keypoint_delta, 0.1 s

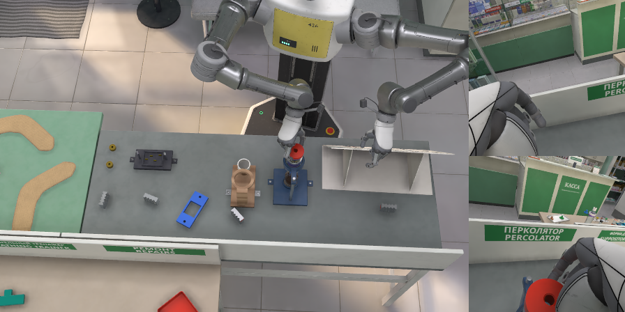R 182 1734 894, 26 94 -21, -60 -1 -80, 37, tips 13 14 127, 17 86 128, 7 49 68, -11 47 60. L 408 1663 842, -34 94 -6, -18 0 98, 38, tips 13 -13 128, 16 -89 129, 7 -47 80, -11 -43 71. Base. Camera 2812, -2 89 45, 100 2 0

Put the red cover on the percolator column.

R500500500502500505497500497t500499501i500501501m500500500r500500500 L500500500499500504501500495t500500500i500500500m500500500r500500500 B500500500
